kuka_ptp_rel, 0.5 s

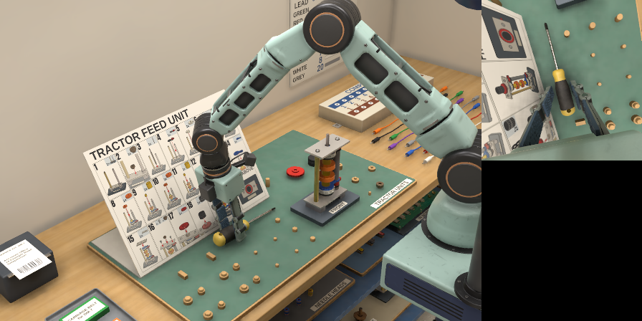R joints -17 45 10 96 -23 46 131, 506 165 837, -1 -18 -98, -100 0 0, 42. Torso joints 352. Base. Camera -379 981 1748, 62 -60 -52, -71 -70 -4

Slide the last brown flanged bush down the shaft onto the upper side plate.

PTP_REL {A1 0.07, A2 -5.00, A3 0.48, A4 3.17, A5 1.20, A6 1.71, A7 -0.50}
